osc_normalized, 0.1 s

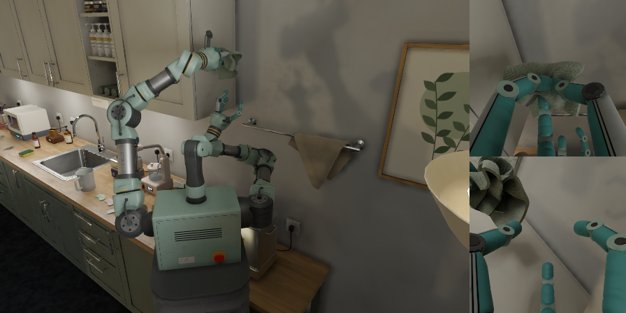R 470 -175 919, 47 -50 73, 52 -51 -68, 75, tips 0 -45 147, 39 23 147, -39 23 147. L 437 -141 1104, 80 -61 1, -58 -75 33, 5, tips 0 9 144, 8 3 141, -8 -10 144. Camera -876 -7 1241, 91 -12 -40, -14 -99 -1

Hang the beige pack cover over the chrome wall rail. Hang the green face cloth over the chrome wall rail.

[0.013, 0.018, 0.023, -0.015, 0.020, -0.040, -0.01, 0.000, 0.020, 0.000, -0.014, -0.008, 0.000, 0.015, -0.007, 0.000, 0.000, 0.000, 0.000, 0.000, 0.000, 0.000, 0.84, 0.000, 0.000, 0.000, 0.000, 0.000, 0.000, 0.000, 0.000, 0.000]
